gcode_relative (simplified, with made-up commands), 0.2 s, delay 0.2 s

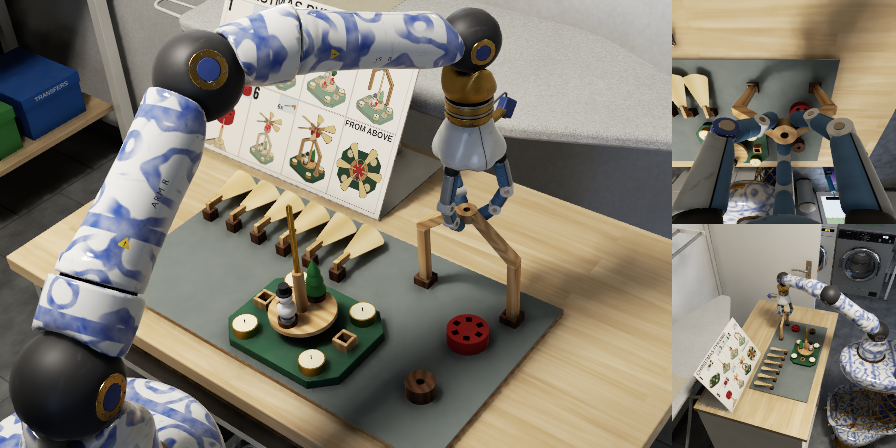R 580 -215 169, 0 0 -100, -65 -76 0, 22, tips 0 -16 145, 15 8 145, -20 12 146. Base. Camera -375 -594 959, 67 41 -61, 47 -88 -8

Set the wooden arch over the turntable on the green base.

G91 G1 X-0.6 Y1.1 Z19.3 A0.0 B0.0 C0.0 S6.9
